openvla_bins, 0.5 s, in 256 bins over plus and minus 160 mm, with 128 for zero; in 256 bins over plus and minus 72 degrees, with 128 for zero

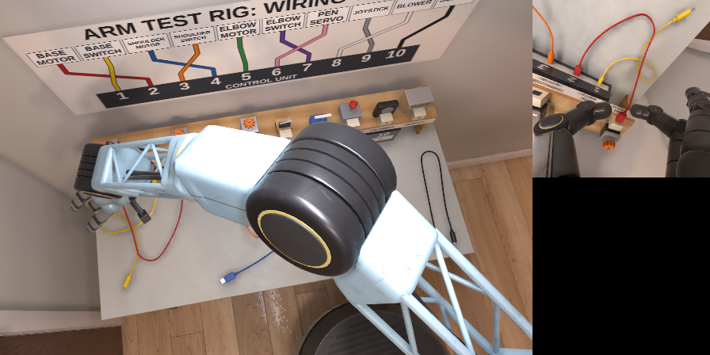R -327 28 1018, -17 13 98, -79 57 -22, 27, tips 0 -27 158, 30 110 168, 0 24 160, -30 111 167. Base. Camera 1157, 0 -30 -96

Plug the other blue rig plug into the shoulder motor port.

211 183 118 128 108 60 51 128 128 128 128 135 123 128 128 128 128 134 123 128 128 128
